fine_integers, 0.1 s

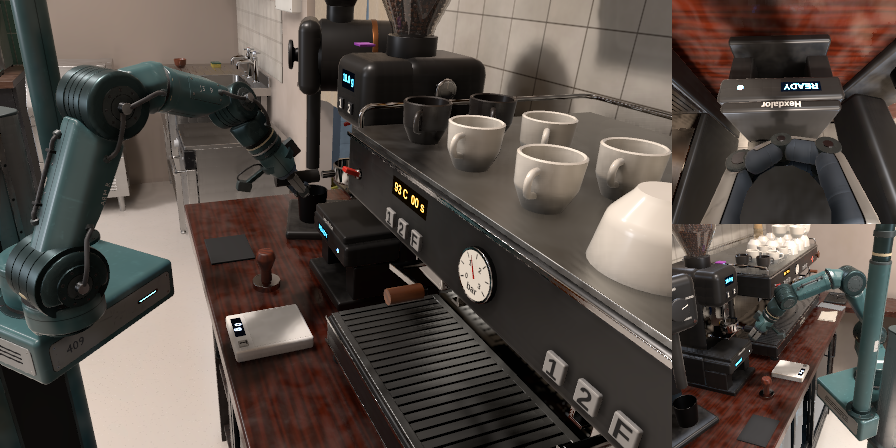R 347 358 123, 41 43 -80, -73 69 0, 0, tips 0 13 98, 10 -15 82, -10 -17 83. Camera 773 -466 501, -37 83 -42, 91 42 3
34655,35765,12256,-10035,23267,3307,0,0,1337,9843,967,-1544,8166,-967,-1695,8271

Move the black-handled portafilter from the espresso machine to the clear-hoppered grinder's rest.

35560,36597,12089,-9981,23118,3373,51,0,2235,8541,967,-1790,8149,-967,-2403,7121
